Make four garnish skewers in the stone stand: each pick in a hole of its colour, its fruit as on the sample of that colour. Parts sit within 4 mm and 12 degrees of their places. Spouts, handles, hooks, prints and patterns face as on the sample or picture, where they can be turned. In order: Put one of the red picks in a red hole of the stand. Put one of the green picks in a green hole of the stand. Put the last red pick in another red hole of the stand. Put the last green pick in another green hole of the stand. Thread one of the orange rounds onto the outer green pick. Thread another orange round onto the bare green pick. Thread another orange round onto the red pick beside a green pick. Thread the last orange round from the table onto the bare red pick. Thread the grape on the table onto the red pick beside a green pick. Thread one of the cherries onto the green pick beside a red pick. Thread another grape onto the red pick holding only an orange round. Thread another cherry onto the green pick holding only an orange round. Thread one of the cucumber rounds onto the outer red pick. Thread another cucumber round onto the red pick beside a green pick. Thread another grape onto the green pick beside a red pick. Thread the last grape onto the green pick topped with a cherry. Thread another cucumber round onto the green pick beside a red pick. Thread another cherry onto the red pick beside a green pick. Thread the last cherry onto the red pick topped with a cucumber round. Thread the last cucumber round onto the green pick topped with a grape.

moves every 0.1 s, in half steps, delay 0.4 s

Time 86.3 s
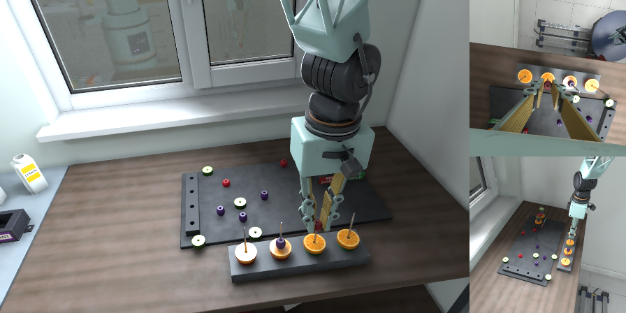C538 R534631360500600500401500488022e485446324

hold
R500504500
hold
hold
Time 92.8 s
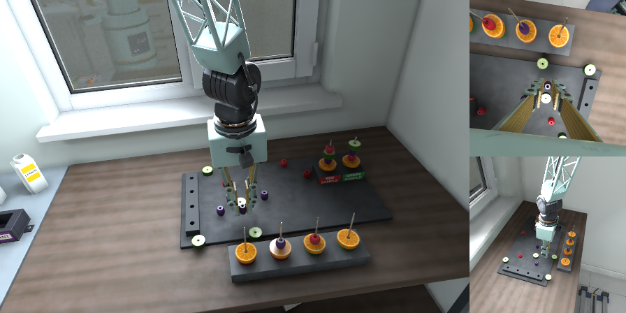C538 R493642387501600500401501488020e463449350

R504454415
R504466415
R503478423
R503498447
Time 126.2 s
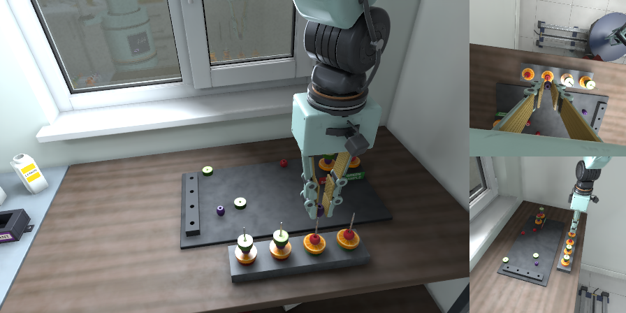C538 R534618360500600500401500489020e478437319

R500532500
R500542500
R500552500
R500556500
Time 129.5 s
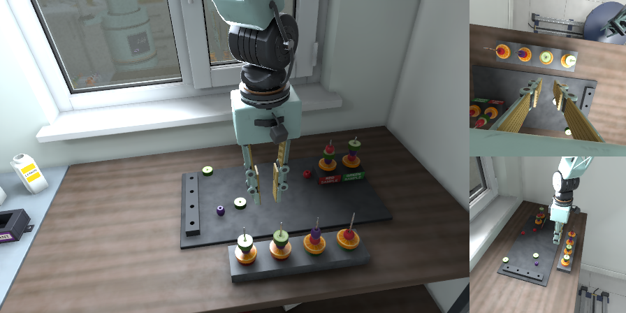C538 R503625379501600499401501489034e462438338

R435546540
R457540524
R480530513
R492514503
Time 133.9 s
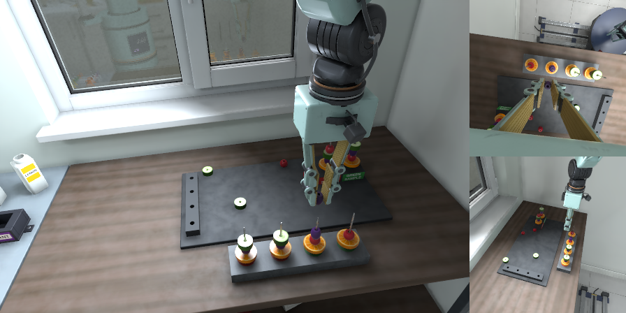C538 R541618368499600500401499489020e482442323

R508514499
R500504500
hold
hold
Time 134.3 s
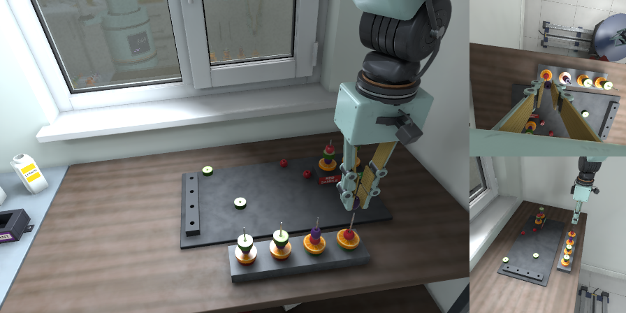C538 R554617363498600500401498489020e487445319

R500510502
R500520500
R500528500
R500532500
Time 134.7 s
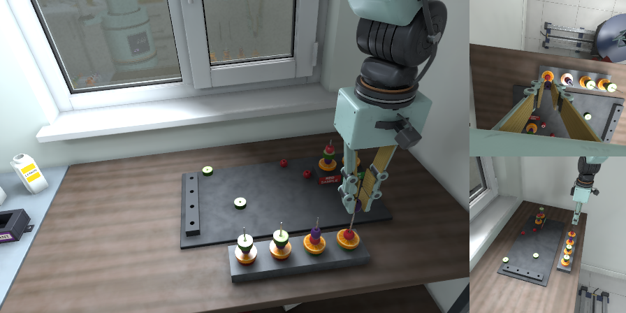C538 R554618363500600500401500489020e488445319

R500542500
R500554500
R500556500
R498554500
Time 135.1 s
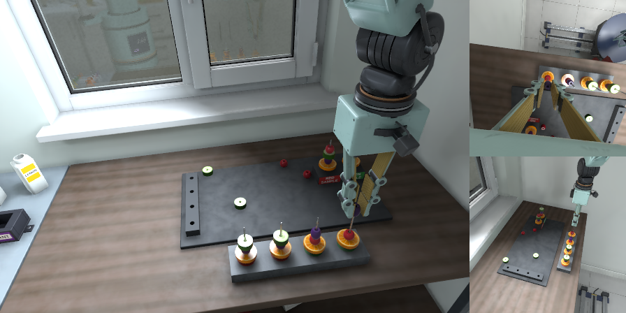C538 R554623363500600500401500489020e490449321

R500542500
R500528500
R500514500
hold
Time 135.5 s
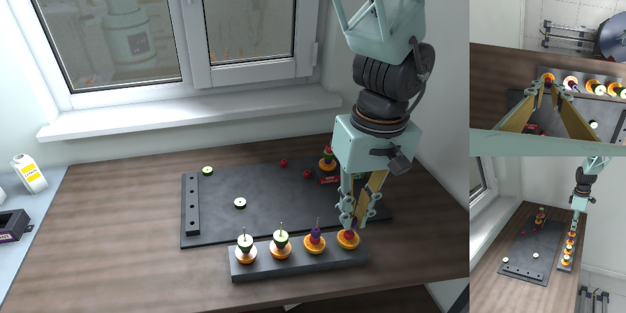C538 R554634363500600500401500489019e495455323

hold
R500502500500500500514
hold
hold
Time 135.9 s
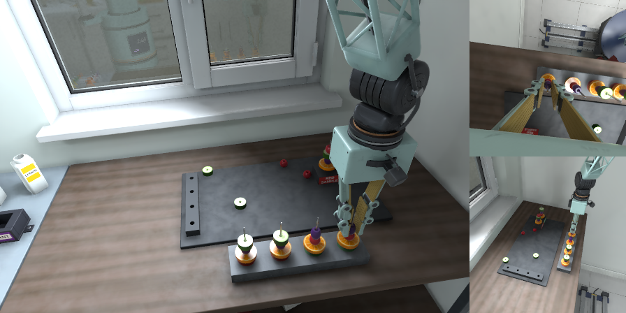C538 R554637363500600500401500489019e496458324

hold
R500496500
R500480500
R500460500
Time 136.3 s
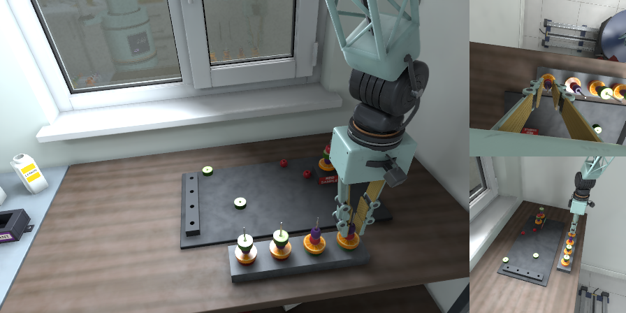C538 R554638363500600500401500489031e496458324

R500432500
R498412500
R491402505
R478412513500500502512
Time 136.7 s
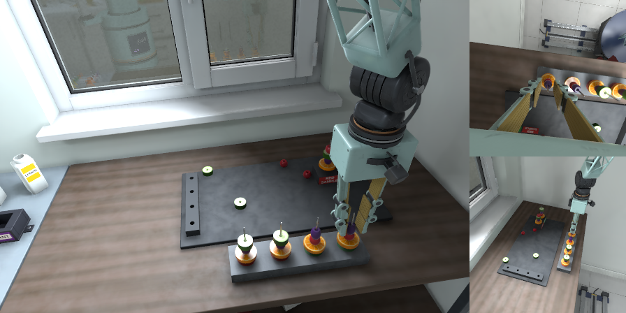C538 R554633363500600500401500489034e494455323

R452458529
R429504542
R419534552
R418542550
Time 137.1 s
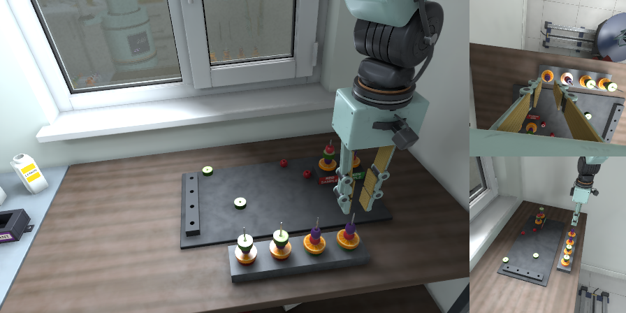C538 R552614364501600501401501489034e485442319

R420542550
R420544550
R422544549
R422544547
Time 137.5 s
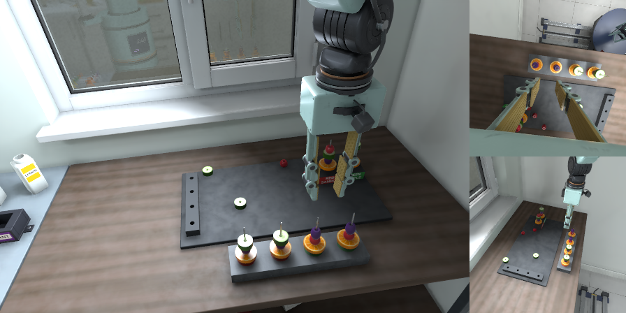C538 R536618374501600500401501489046e478442327

R422544547
R420542548
R422542549
R422544547
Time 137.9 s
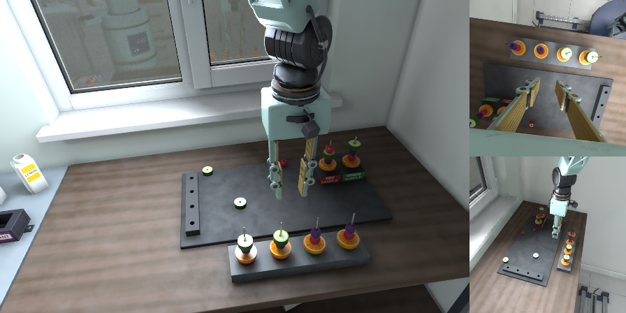C538 R521626384501600500401501489046e473444335

R426546545
R437544539
R459536526
R482528513
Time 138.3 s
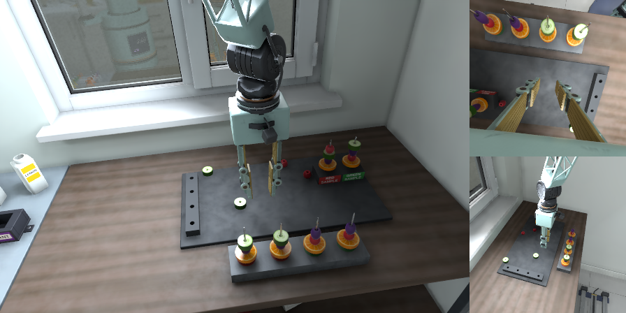C538 R503636394501600500401501489046e466448347

R494514503502500502500
hold
R500500500
hold
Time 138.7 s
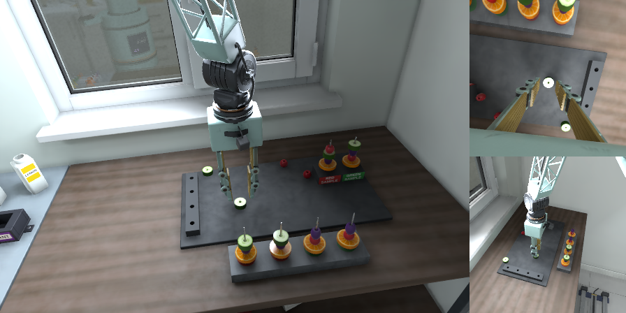C538 R491645402501600499401500489046e460455358

R500502500
R500512500
R500522500
R500528500
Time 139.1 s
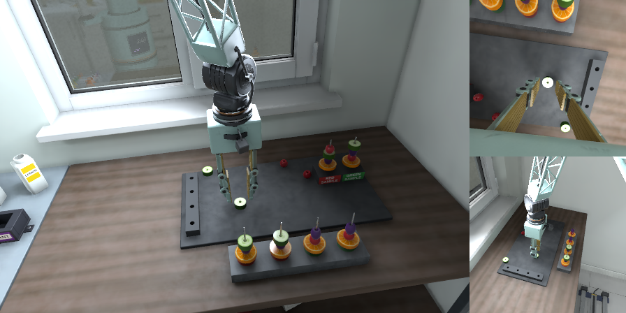C538 R491646402500600500401500489046e461456358

R500526500
R500520500
R500514500
R500506500
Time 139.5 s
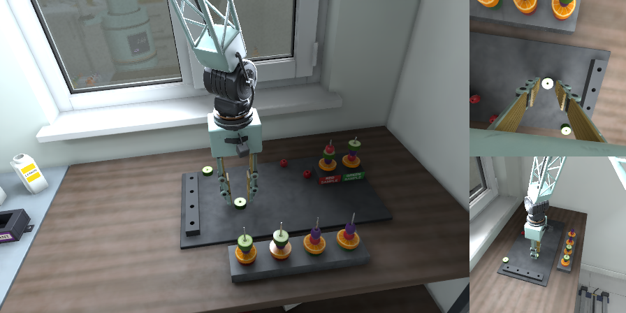C538 R491650402500600500401500489046e462459360

hold
hold
R500500500500500500481
hold
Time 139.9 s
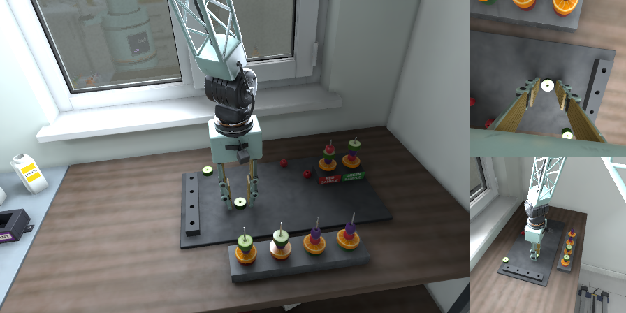C538 R491653402500600500401500489046e463461362

hold
hold
hold
hold
R500500500500500500494
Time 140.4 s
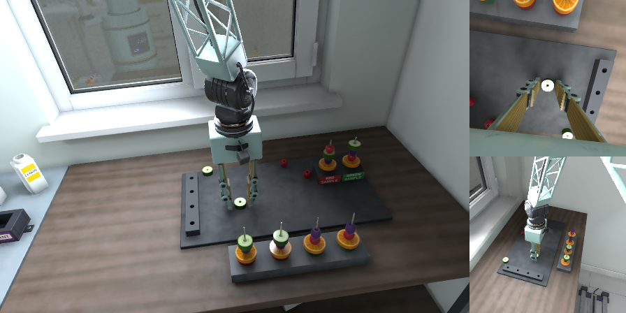C538 R491654402500600500401500489038e463461362

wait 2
R500484500
R504468497
R516446484
R534434467
R550432451
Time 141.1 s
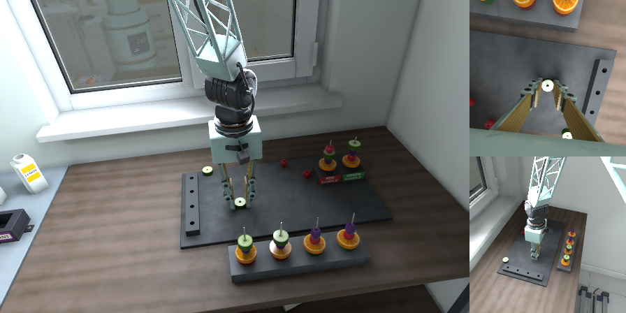C538 R491653402500600500401500489030e463461362

R560440441
R568448436
R569450434
R569454434
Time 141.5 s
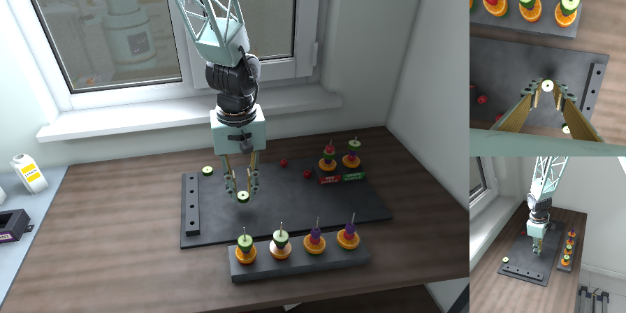C538 R495643398500600501401501489030e462453355

R569454434
R571454433
R571456433
R569464434
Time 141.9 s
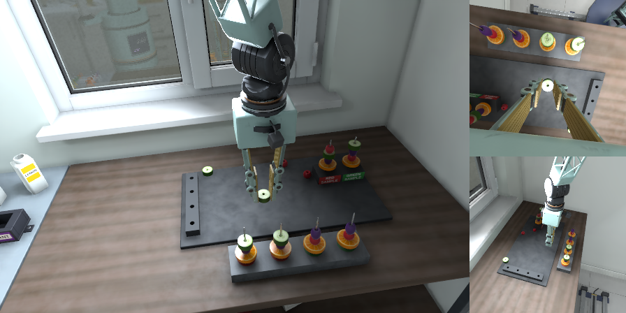C538 R509630385499600501401499489030e468444340

R562474439
R544494457
R523510479
R507514493
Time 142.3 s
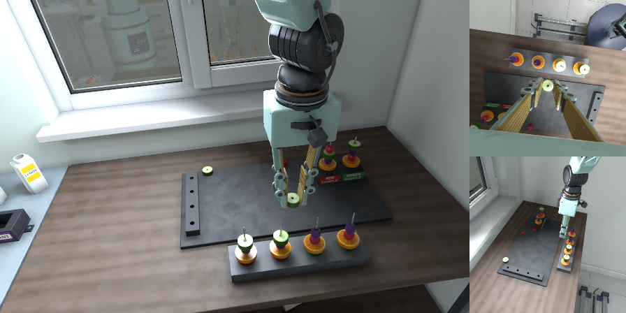C538 R526619368499600501401499489030e475437323

hold
hold
hold
R502508500
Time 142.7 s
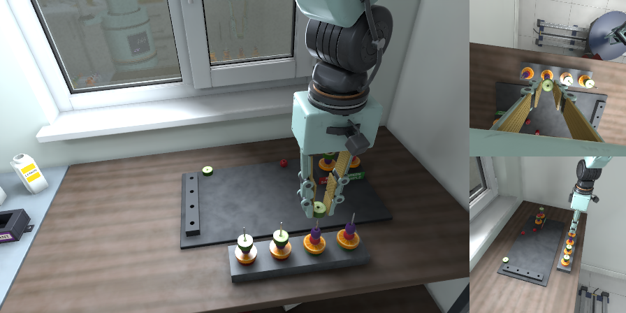C538 R534618360499600501401499489030e479438319

R502518500
R500528502
R500532500
R500540500
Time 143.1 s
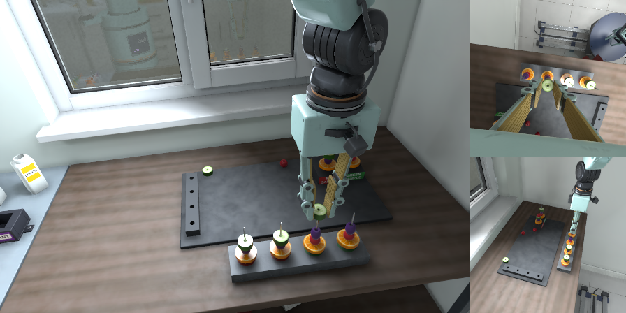C538 R534619360500600500401500489030e479438320

R500546500
R500540500
R500528500
R498514500
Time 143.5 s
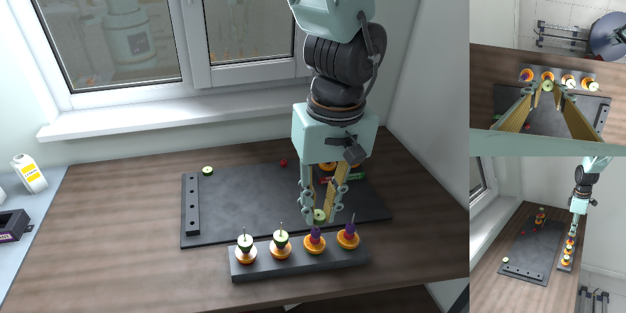C538 R534624360500600500401500489030e482442322

hold
hold
hold
R500504500500500500514
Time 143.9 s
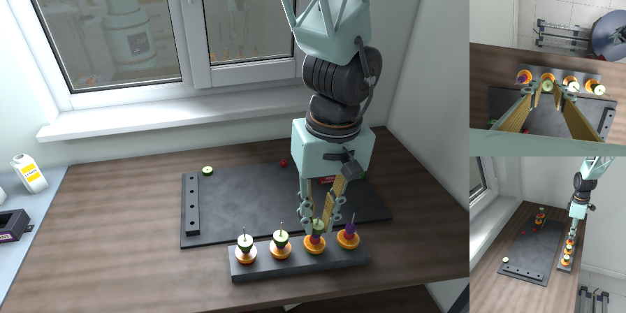C538 R534631360500600500401500489030e485446324

hold
hold
hold
hold
hold
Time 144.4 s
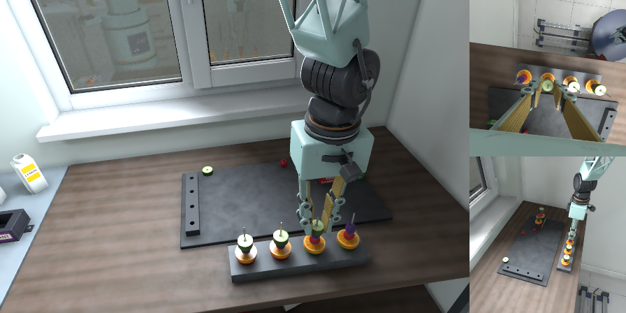C538 R534631360500600500401500489030e485446324

R502496500
R500480500
R501462504
R502456528500504500500
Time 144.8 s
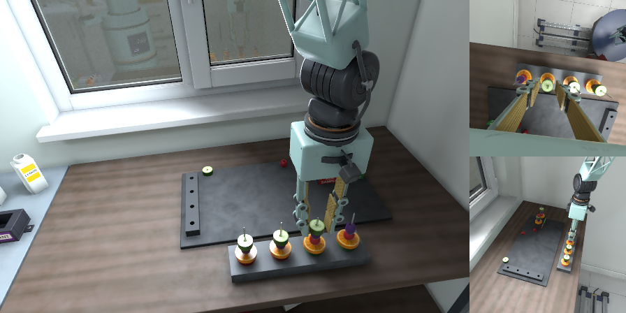C538 R534632360500600500401500489044e485446324

R506464554500510500500
R507484566498520500500
R507500562500530500493
R508512553500536500500
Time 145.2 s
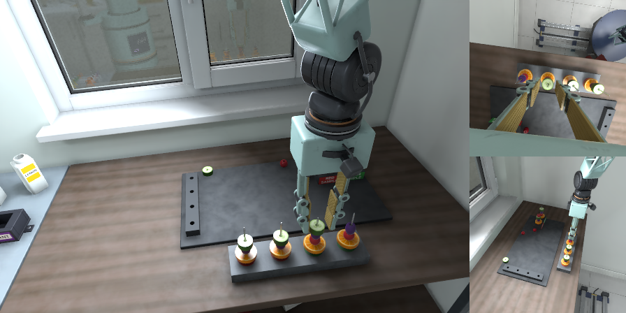C538 R534628360500600500401500489044e483443323

R505512550502536500500
R505512550502536500500
R505512548502536500500
R505516550502536500500
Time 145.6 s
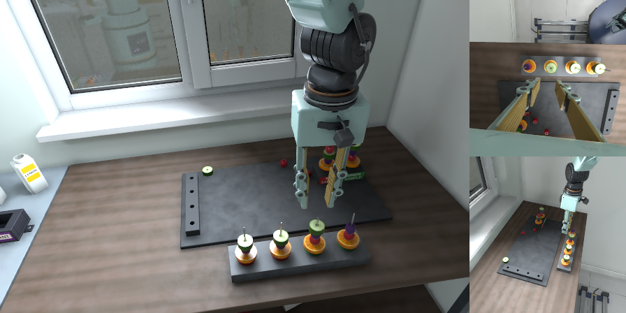C538 R536623373500600500400500503044e480444328

R505514550502536500500
R507514548502534498500
R507514548502534498500
R505512548502536500500
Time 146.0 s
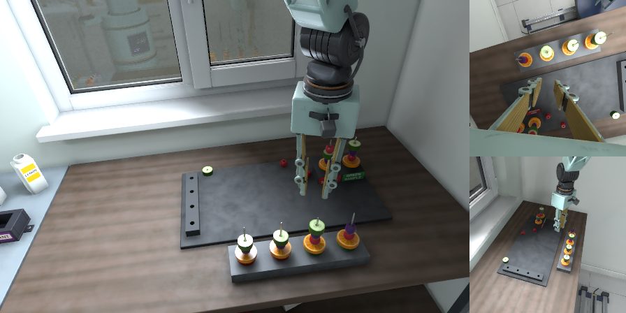C538 R537626385499600499406500534037e481452336

R505514550502536500500
R505514550502536498500
R505514548502536498500
R505516548502536500500
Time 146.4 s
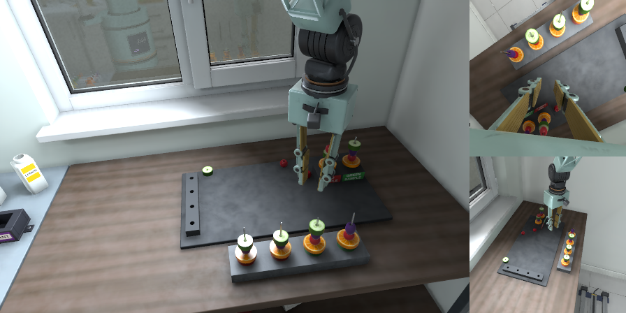C538 R538629396500600499419500558037e481458343

R507514548504534499500
R507516548504534497500
R505516548502536498500
R503518548502536500500
